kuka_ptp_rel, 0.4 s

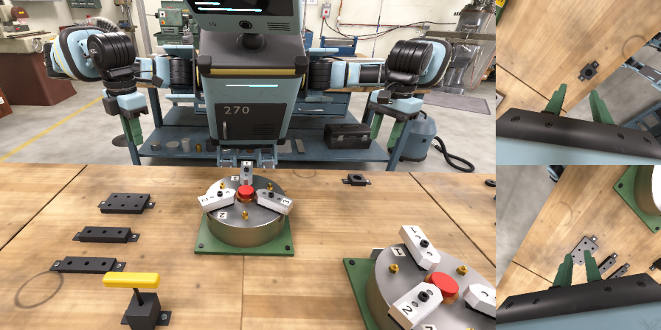R joints 145 67 -96 119 108 -100 96, 415 -317 180, 0 1 -100, 67 74 1, 22. L joints 134 71 -84 120 -76 104 -13, 410 345 171, 0 0 -100, -90 -44 0, 44. Torso joints 377. Base. Camera 1016 -58 480, -84 5 -54, 5 100 2

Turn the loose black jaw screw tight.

R: PTP_REL {A1 -1.13, A2 3.94, A3 0.20, A4 0.56, A5 -1.89, A6 -0.64, A7 -7.48}
L: PTP_REL {A1 0.04, A2 -0.02, A3 0.02, A4 0.08, A5 0.04, A6 0.02, A7 0.11}
